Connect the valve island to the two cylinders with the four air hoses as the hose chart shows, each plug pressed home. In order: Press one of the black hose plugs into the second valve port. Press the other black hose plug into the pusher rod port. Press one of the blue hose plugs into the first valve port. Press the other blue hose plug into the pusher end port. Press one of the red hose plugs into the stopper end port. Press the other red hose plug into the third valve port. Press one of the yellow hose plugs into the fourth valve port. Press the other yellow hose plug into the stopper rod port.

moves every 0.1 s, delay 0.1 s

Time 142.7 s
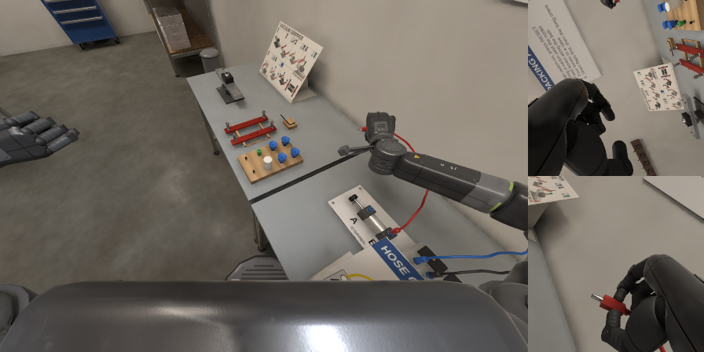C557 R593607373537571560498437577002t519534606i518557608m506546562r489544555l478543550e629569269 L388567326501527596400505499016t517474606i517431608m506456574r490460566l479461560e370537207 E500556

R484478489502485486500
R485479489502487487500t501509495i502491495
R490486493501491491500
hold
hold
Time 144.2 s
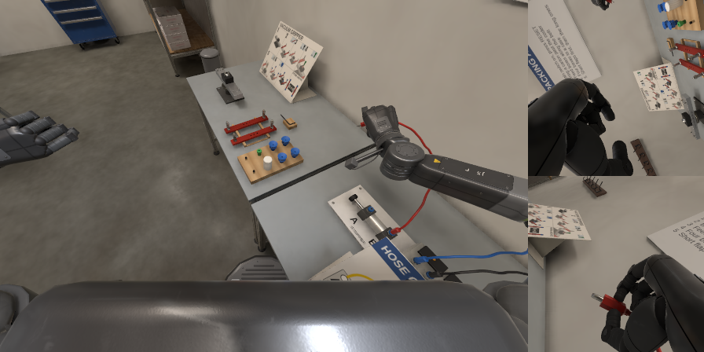C557 R586596368536561571466438571002t519534606i519557608m506546563r490543555l478542550e633563264 L388567326501527596400505499016t517474606i517431608m506456574r490460566l479461560e370537206 E500556

hold
B498499498
B492494491
B483486481
B472478470
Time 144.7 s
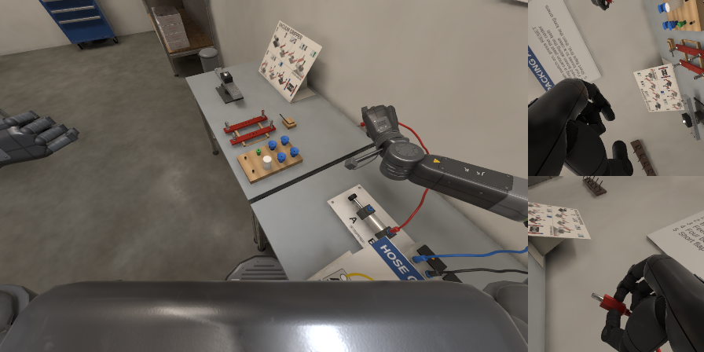C557 R586596368537561570466438571002t519534606i519557608m506546563r490543555l478542550e634563263 L388567326501528596400506499016t517474606i517431608m506456574r490460566l479461560e370537206 E500556

B463472460
B455468452
B450464447
B447461444
B447461443
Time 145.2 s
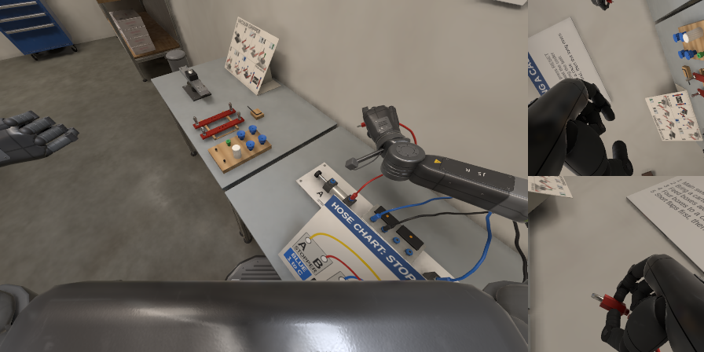C557 R586596367536561570466438571002t519534606i519557608m506546563r490543555l478542550e633563263 L388567326501528596400505499016t517474606i517431608m506456574r490460566l479461560e370537206 E500556

B447462444
B449464446
B455467451
B462473459
B471478469
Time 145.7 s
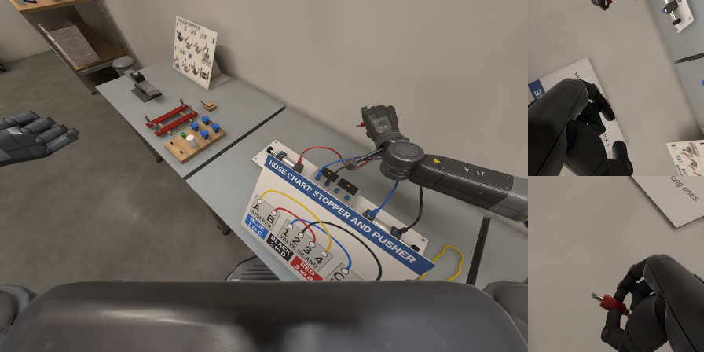C556 R585596368536561571466438571002t519534606i519557608m506546563r490543555l478542550e632563265 L388567326501527596400505499016t517474606i517431608m506456574r490460566l479461560e369537207 E500556

B481485479
B492493490
Rt499509495
hold
hold
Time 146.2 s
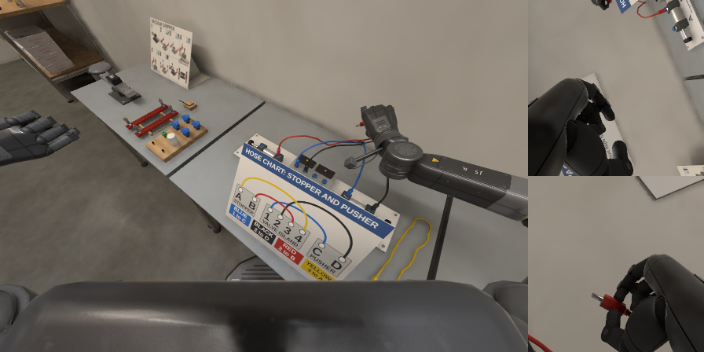C556 R585596369536561571466438571002t519534606i519557608m506546563r490543555l478542550e632563265 L387567327501527596400505499016t517474606i517431608m506456574r490460566l479461560e369537208 E500556

hold
hold
hold
hold
hold
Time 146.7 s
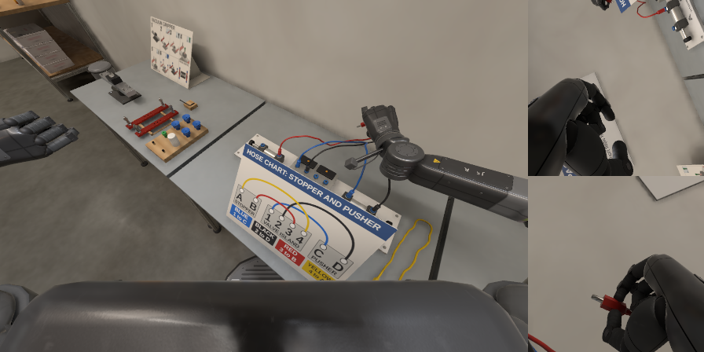C556 R586596368536561571466438571002t518534606i519557608m506546563r490543555l478542550e633563264 L388567326501527596400505499016t517474606i517431608m506456574r490460566l479461560e370537207 E500556

hold
hold
hold
hold
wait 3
R491499496501495495500
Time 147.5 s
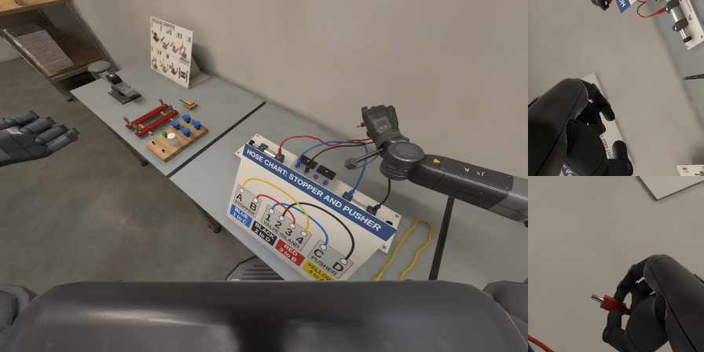C557 R586596368536561571466438571002t518534606i519557608m506546563r490543555l478542550e633563264 L388567326501527596400505499016t517474606i517431608m506456574r490460566l479461560e370537207 E500556

R481498490501490490500
R474498486501487487500
R472499485502486486500
R472502485502486486500
R472505485502486486500
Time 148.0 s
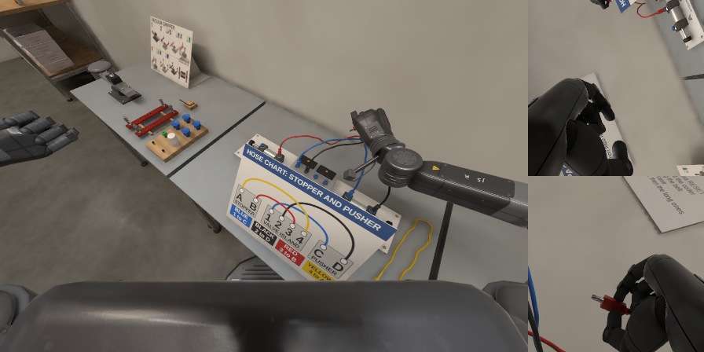C557 R576595363534553578445444562002t517534606i519557608m506546563r490543555l478542550e633563263 L388567326501527596400505499016t517474606i517431608m506456574r490460566l479461560e370537207 E500556

R473508485502485486500
R473511485502485485500
R476515486502485485500t502509495i502490495
R478519487501485486500i501491495
R481522488501486486500i501490495
